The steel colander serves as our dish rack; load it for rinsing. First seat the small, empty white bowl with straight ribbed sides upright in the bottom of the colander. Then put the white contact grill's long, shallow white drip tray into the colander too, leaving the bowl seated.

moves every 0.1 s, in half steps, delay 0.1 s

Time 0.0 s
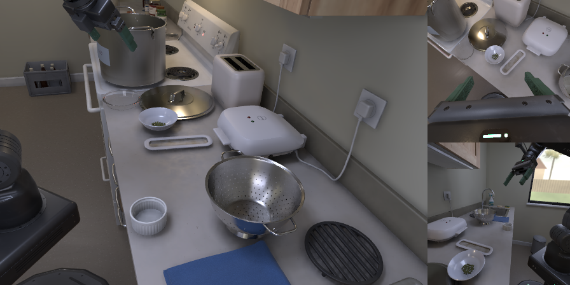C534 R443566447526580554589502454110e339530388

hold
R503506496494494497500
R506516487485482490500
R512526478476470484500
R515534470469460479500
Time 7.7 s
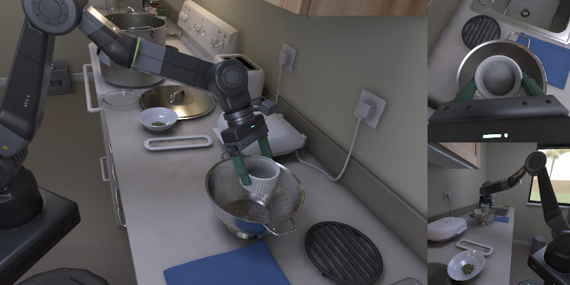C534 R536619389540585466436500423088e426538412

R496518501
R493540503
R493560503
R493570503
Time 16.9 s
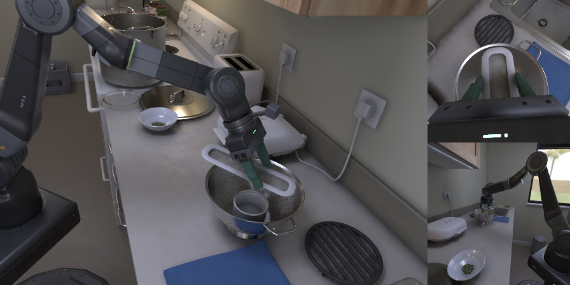C534 R540623388545587479458500409067e428539409

R496560501512500526500
R496550501509500520500
R496536501506502511500
R496524501
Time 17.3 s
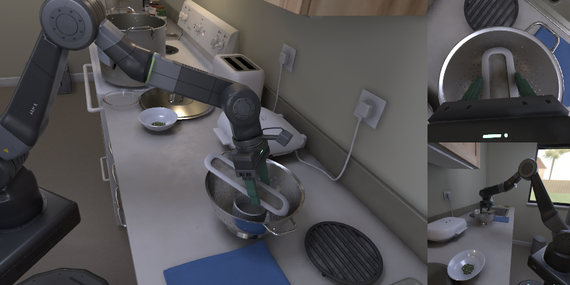C534 R539635388531594485457500410067e436544408

R496516499500500502522
R498508500
R498504500
hold
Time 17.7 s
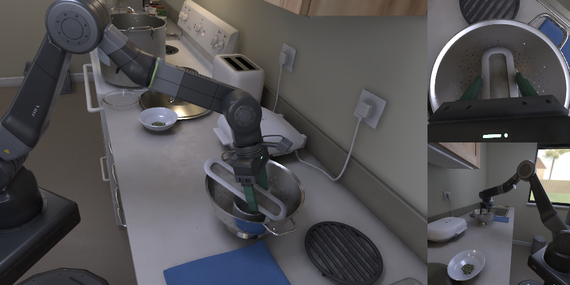C534 R539637388530594485457499410089e438545408

hold
hold
hold
hold
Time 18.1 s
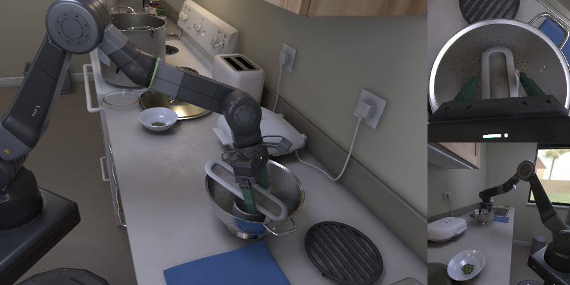C534 R539638388530594485457499410089e438545408

R495478503
R491456505
R483440503498500498500
R475434502497500495506
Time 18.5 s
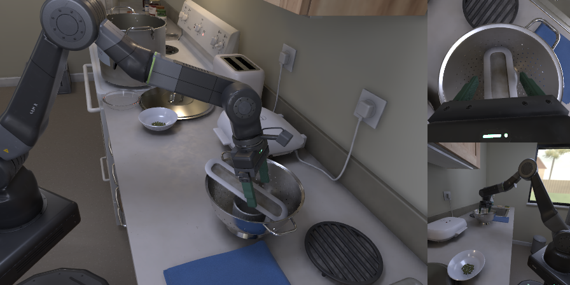C534 R538630389531594485457499410089e433542408

R465434503494500487500
R457440501492500476513
R449440502488500472500
R447440502486500472505
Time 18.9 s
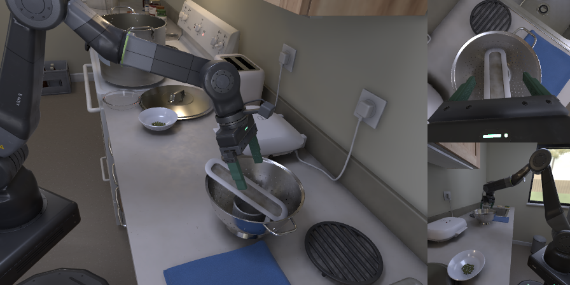C534 R530617389542588480457500410102e422535409

R447442500488500472500
R451446501490500474503
R462456500491500480500
R471470502492500487500
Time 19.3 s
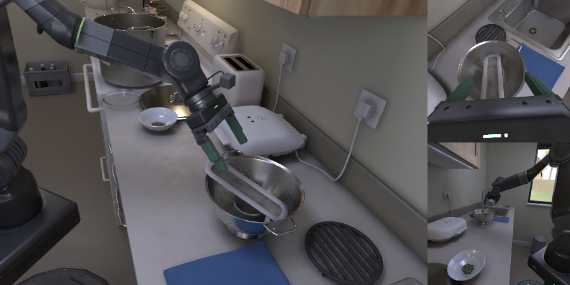C534 R519604389560575472457500410110e398526408

R484484501495500491500
R494494501
hold
hold
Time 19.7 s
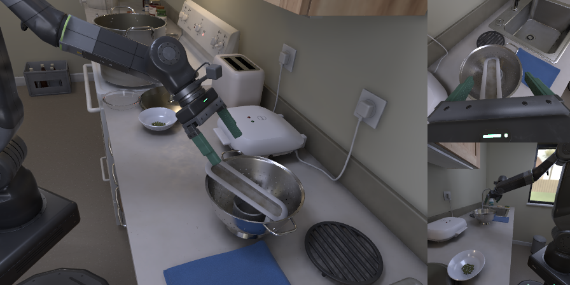C534 R517602389563572470457500410110e395526408

hold
hold
hold
hold
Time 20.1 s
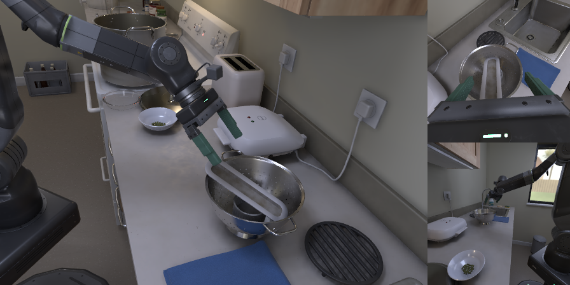C534 R517602389563572470457500410110e395526408

hold
hold
hold
hold
